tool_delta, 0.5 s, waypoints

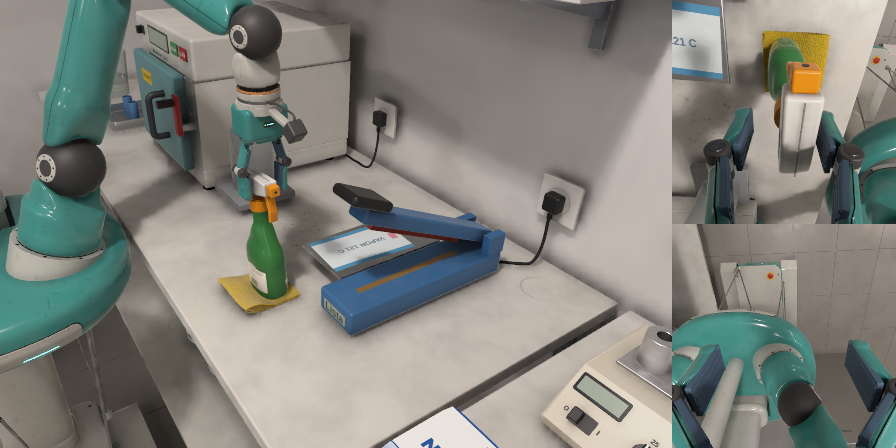R -594 231 423, 0 100 0, -83 0 -55, 96. L -106 390 779, 0 100 0, -81 0 -59, 51. Camera 596, 1 51 86, 100 -2 0

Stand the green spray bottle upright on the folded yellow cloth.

R500500500 L492516440500500500513
